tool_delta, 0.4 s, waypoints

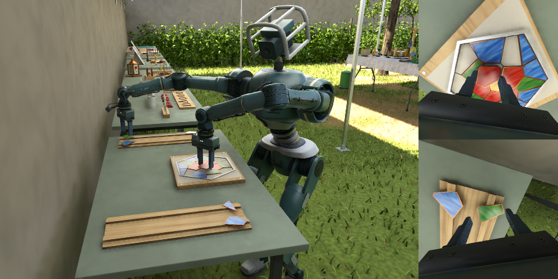R -446 547 1676, 0 100 0, -64 0 77, 74. L -18 549 1242, 0 100 1, -76 0 65, 46. Base. Camera 1400, 0 34 94, 100 1 0

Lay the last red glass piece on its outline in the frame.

R494505513500500501500 L499508514500500501490 B500500500
